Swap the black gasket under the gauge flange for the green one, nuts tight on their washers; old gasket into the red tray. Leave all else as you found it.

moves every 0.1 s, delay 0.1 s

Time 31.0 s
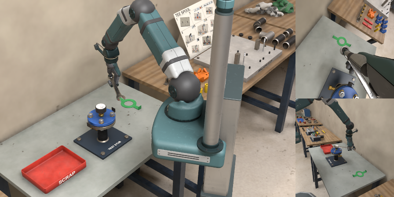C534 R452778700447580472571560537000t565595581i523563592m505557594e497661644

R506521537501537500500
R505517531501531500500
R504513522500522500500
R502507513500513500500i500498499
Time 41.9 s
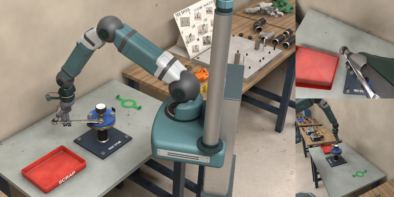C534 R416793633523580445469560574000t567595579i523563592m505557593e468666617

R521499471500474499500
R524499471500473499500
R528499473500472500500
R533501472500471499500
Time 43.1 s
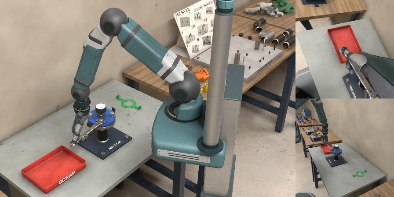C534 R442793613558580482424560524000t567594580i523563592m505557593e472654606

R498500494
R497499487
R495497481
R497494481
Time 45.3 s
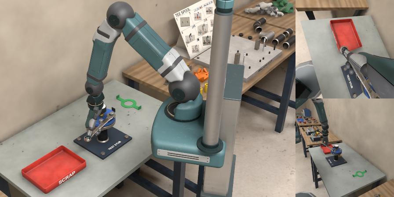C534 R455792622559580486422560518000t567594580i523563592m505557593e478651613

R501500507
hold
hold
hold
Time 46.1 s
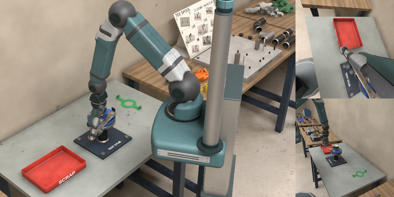C534 R460792625560580493421560509000t567594580i523563592m505557593e479651614

R532500503500475500500
R532499505500476500500
R530499508500477500500
R529499510500477500500
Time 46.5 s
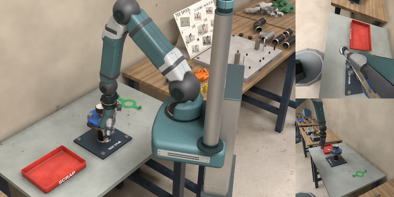C534 R473792627559580513422560482000t567594580i523563592m505557593e483648616

R527500512501478500500
R525499514501479500500
R523499515500479500500
R520499516500480500500
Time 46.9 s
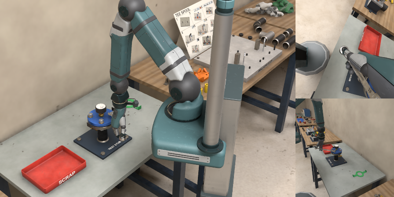C534 R483792632552580531431560459000t567594580i523563592m505557593e487647620

R516500514500484500500
R512500511501488500500
R506499507501493500500
hold
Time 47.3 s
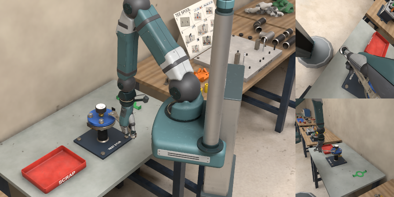C534 R489792638544580541441560446000t567594580i523563592m505557593e492646624

hold
R499500500
R500500499
R505500496
R510499491
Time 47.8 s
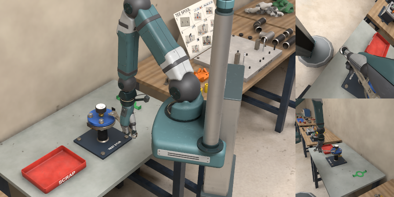C534 R490792638543580542442560445000t567595580i523563592m505557593e492646624

R513498487
R512496484500500500500
R501490481500499500500
R487485475500498500500
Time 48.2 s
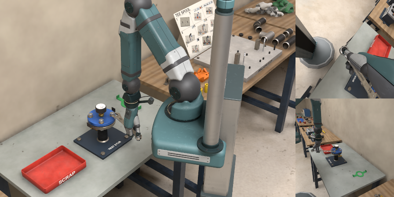C534 R494791632544580541442560445000t567594580i523563592m505557593e493645623

R471485465500497500500
R459489457500497500500
R449493457500500500500
R444498462500503500500
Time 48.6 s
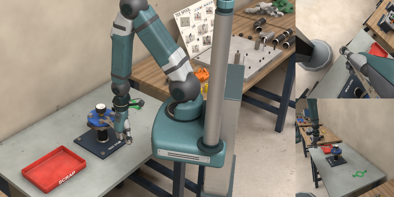C534 R481786618542580543444560443000t567594580i523563592m505557593e489640609

R442509469500507501500
R442522475500510501500
R446537483500512500500
R452547490500512501500
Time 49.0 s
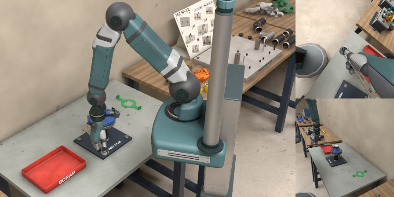C534 R458791605547580538439560449000t567594580i523563592m505557593e478646598

R460551495500511501500
R466548497500510501500
R474538498500508501500
R482526499501505502500
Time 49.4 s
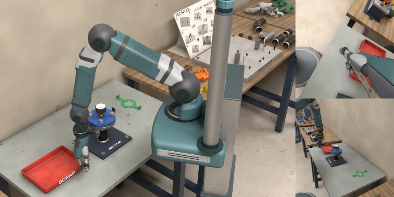C534 R443810603553579531432561459000t567594580i523563592m505557593e462665597

R491513500500503502500
R497505500
hold
hold
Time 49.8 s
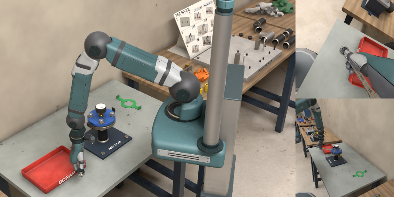C534 R440816603553580529430561462000t567594580i523563592m505557593e458673597

R500499500
hold
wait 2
R500511501
R500521501
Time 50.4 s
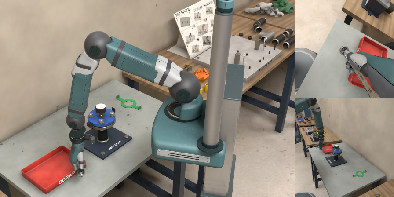C534 R440816603553580529430560462000t567594580i523562592m505557593e458673597

R500524501
R499519501
R500510500
R500504500
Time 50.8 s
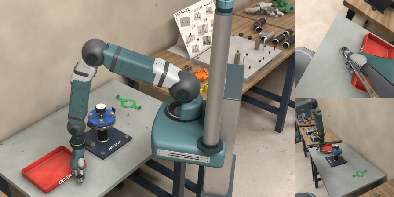C534 R439825603553580529430560462000t566594580i523562592m505557593e455680598

R500500500
hold
hold
Ri500503503m500505505
Ri500509508m500511510
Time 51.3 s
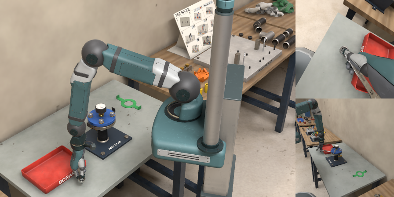C534 R439825603553580529430560462000t566594580i523562592m505557593e455681598

R500500500i500512509m500524516
Ri501516509m500519511
Ri501512506m500516507
Ri500507503m500508503
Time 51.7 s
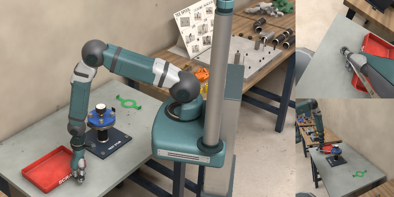C534 R439825603553580529430560462000t564596580i523574602m505576608e455681598

Ri500502501
R500500500500499500500
R499499501500494500500
R497498502500488500500
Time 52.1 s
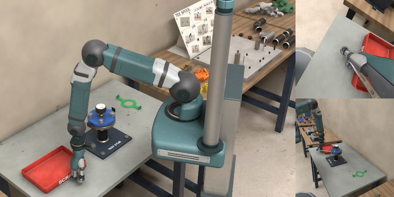C534 R439825603553580529430560461000t564596580i523581605m505584611e455681598

R493497502500483500500
R489498502500480500500
R486499501500479500500
R486499500500478500500t501500499
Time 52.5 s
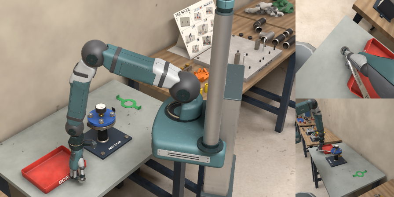C534 R437824604545580540440560447000t564596580i523581605m505584611e455681597

R486499499500478500500
R487499498500479500500t501500500
R488498497500480500500
R490497497500483500500
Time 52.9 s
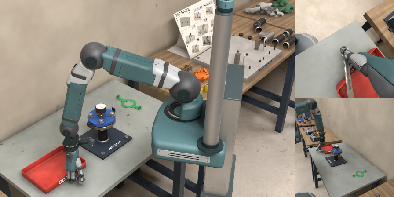C534 R430824604531580552459560432000t564596579i523581605m505584611e454682595

R494494499500489500500
R498491500t500499500
R500489500t499500500
R500490500
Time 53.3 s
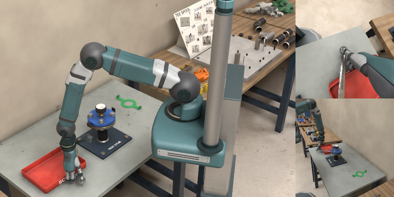C534 R427822604522580556471560426000t565596580i523581605m505584611e454681593

R500494500
R500498500
hold
hold
R500490501500501500500
